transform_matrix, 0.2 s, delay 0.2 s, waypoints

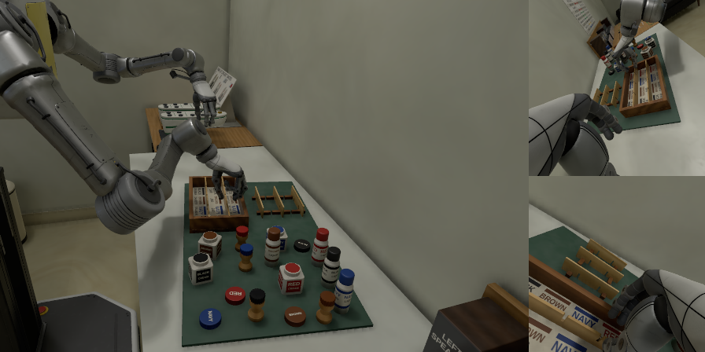R 574 -96 94, 1 0 -100, 98 -22 1, 26, tips 15 29 134, 25 72 135, 7 71 135, -11 43 71. L 573 310 211, 0 0 -100, -34 94 0, 60, tips 12 -13 134, 26 -89 136, 7 -89 135, -11 -44 71. Base. Camera 310 -1050 636, 33 84 -43, 94 -34 7
right matrix: 0.217 0.976 0.014 0.574 0.976 -0.218 0.004 -0.096 0.007 0.012 -1.000 0.094; gripper: 0.026; thumb: 0.015 0.029 0.134; index: 0.025 0.072 0.135; middle: 0.007 0.071 0.135; ring: -0.011 0.043 0.071
left matrix: -0.940 -0.340 -0.003 0.573 -0.340 0.940 0.001 0.310 0.002 0.002 -1.000 0.211; gripper: 0.060; thumb: 0.012 -0.013 0.134; index: 0.026 -0.089 0.136; middle: 0.007 -0.089 0.135; ring: -0.011 -0.044 0.071
base: 0.000 0.000 0.000

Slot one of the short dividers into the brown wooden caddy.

right matrix: 0.163 0.987 0.006 0.673 0.987 -0.163 0.000 -0.057 0.001 0.006 -1.000 0.094; gripper: 0.025; index: 0.026 0.071 0.136
left matrix: -0.937 -0.350 -0.005 0.573 -0.350 0.937 0.003 0.310 0.003 0.004 -1.000 0.211; thumb: 0.013 -0.013 0.134; index: 0.026 -0.089 0.135; middle: 0.006 -0.089 0.135; ring: -0.011 -0.044 0.072
base: 0.000 0.001 0.000
